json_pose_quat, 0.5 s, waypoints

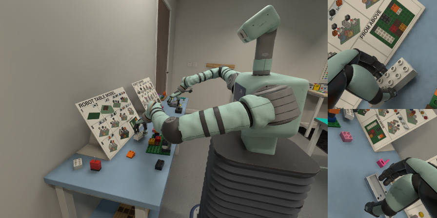R 442 -370 132, 0 0 -100, 91 42 1, 46, tips 13 10 104, 18 68 105, 3 69 105. L 578 -35 44, 0 0 -100, -96 27 0, 26, tips 13 -20 104, 19 -57 105, 3 -58 105. Base. Camera 291 714 483, 19 -92 -33, -97 -22 5
{"right": {"position": [0.442, -0.370, 0.132], "rotation": [0.000, 0.537, 0.844, 0.003], "gripper": 0.046, "thumb": [0.013, 0.010, 0.104], "index": [0.018, 0.068, 0.105], "middle": [0.003, 0.069, 0.105]}, "left": {"position": [0.578, -0.035, 0.044], "rotation": [0.001, 0.605, -0.796, 0.002], "gripper": 0.026, "thumb": [0.013, -0.020, 0.104], "index": [0.019, -0.057, 0.105], "middle": [0.003, -0.058, 0.105]}, "base": [0.000, 0.000, 0.000]}

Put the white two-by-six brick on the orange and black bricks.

{"right": {"gripper": 0.047, "index": [0.018, 0.069, 0.105]}, "left": {"position": [0.567, -0.039, 0.104], "rotation": [0.002, 0.438, -0.899, 0.002], "gripper": 0.011, "thumb": [0.016, -0.048, 0.093], "index": [0.017, -0.039, 0.099], "middle": [0.003, -0.048, 0.101]}}
